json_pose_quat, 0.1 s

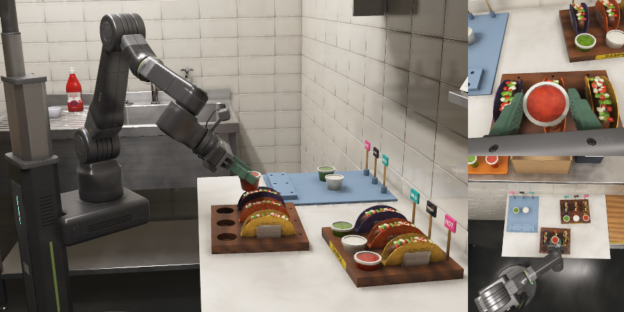R 152 -656 143, 65 -43 -63, -55 -83 0, 54. Base. Camera -702 -1663 561, 60 75 -27, 78 -63 -2
{"arm": {"position": [0.152, -0.656, 0.143], "rotation": [0.123, 0.864, -0.260, 0.414], "gripper": 0.054}, "base": [0.000, 0.000, 0.000]}

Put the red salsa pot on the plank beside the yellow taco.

{"arm": {"position": [0.101, -0.670, 0.136], "rotation": [0.128, 0.860, -0.271, 0.413], "gripper": 0.052}}
